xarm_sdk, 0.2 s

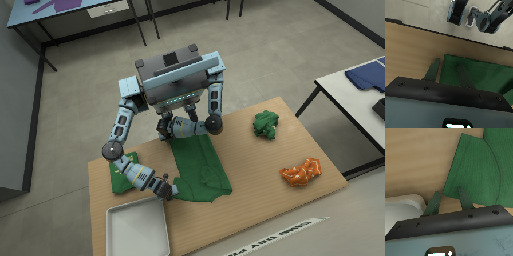R 593 -228 17, 0 5 -100, 0 100 5, 42. L 239 -135 14, 0 4 -100, 0 100 4, 42. Base. Camera 818 -90 1131, -48 10 -87, 33 94 -7
right.set_servo_cartesian([593.5, -228.1, 16.8, 177.1, -0.2, -179.7])
right.set_gripper_position(322)
left.set_servo_cartesian([239.1, -135.1, 14.3, 177.6, 0.2, 179.9])
left.set_gripper_position(326)
base.move(0.0, 0.0, 0.0)

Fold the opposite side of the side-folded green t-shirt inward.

right.set_servo_cartesian([593.4, -228.1, 12.8, 177.1, 0.0, -179.8])
left.set_servo_cartesian([240.1, -135.0, 10.3, 177.6, 0.3, 179.9])
